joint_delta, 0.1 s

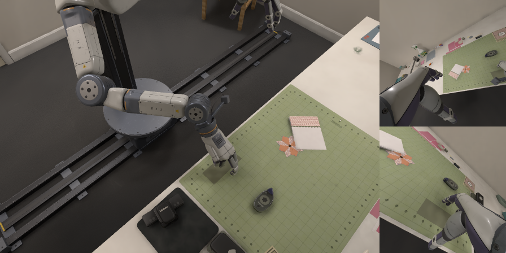R joints 39 39 -36 75 27 -64 41, 668 -377 29, 0 0 -100, 94 -35 0, 96, tips 15 -12 123, 24 105 124, 6 106 125, -10 40 66, -21 39 60. L joints 96 -4 -69 69 52 -97 65, 615 -113 378, 0 0 -100, -100 0 0, 96, tips 15 12 123, 21 -106 124, 4 -106 125, -13 -107 122, -28 -104 102. Torso joints 659. Base. Camera 760 -790 846, -25 49 -83, 89 45 0

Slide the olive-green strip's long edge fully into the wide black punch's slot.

R498499500499498502501500t500500500i499500500m500500500r500500500l500500500 B500500500
